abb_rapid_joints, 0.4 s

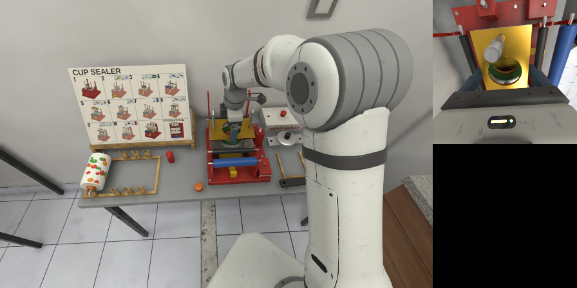R joints -51 33 96 0 51 101, 415 440 171, 0 1 -100, -77 -64 -1, 100. Torso joints 463. Base. Head 36 53. Camera -17 194 735, 48 35 -80, 59 -81 0
MoveAbsJ [-51.1,33.2,95.7,0.1,50.6,101.1], vmax, fine, tool0;
g_MoveTo 99.7;
Set_torso [463.0];
Set_base [0.0,0.0,0.0];
Set_head [36.3,53.4];

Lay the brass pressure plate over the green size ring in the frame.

MoveAbsJ [-51.1,33.3,95.6,0.0,50.5,101.1], vmax, fine, tool0;
g_MoveTo 110.0;
Set_base [-0.2,0.0,0.0];
